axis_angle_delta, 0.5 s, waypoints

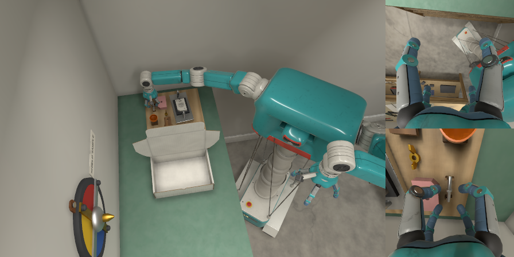R 153 -822 925, -1 1 -100, -1 -100 -1, 48, tips 0 -31 123, 31 0 123, 0 30 123, -31 0 123. L 401 121 1387, 0 0 -100, 0 -100 0, 126, tips 0 73 123, 73 0 123, 0 -73 123, -73 0 123. Base. Camera 901 -24 2310, -44 -30 -85, -53 85 -2

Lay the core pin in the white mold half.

right position: 0.0 0.3 -2.1; rotation: 0.01 0.02 -1.00 3.1; gripper: 3.6; thumb: 0.0 0.8 0.0; index: -0.8 0.0 0.0; middle: 0.0 -0.7 0.0; ring: 0.8 0.0 0.0
left position: 0.0 0.0 0.0
base: 0.0 0.0 0.0
